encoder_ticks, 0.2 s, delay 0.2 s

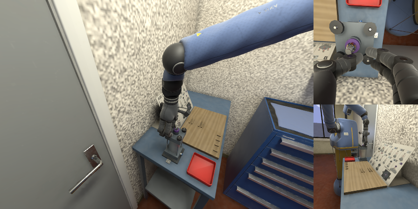R joints 127 17 -110 126 -63 24 40, 544 32 193, 1 -1 -100, -93 37 -1, 10, tips 0 -17 175, 15 9 176, -15 22 178. Torso joints 633. Base. Camera 142 11 619, 82 17 -55, 20 -98 -1
3495,2241,800,3483,1327,2316,2504,10,0,-17,175,15,9,176,-15,22,178,633,0,0,2048

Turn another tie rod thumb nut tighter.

3495,2236,802,3478,1328,2317,2507,29,0,-26,176,15,27,178,-15,27,178,633,0,0,2048
